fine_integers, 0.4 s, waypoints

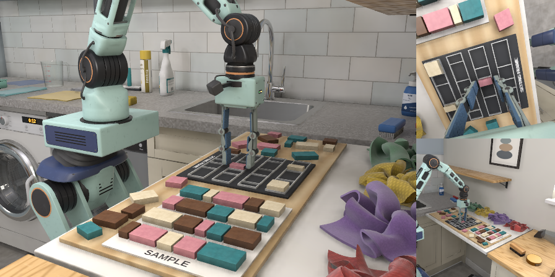R 479 -65 46, 0 0 -100, -100 1 0, 46. Base. Camera 827 -864 325, -45 85 -26, 88 47 0
47885,-6518,4606,22114,-22293,-37,4605,0,0,0

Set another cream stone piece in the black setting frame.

49671,-1588,6771,19112,-24955,-3,4605,-7,3,0
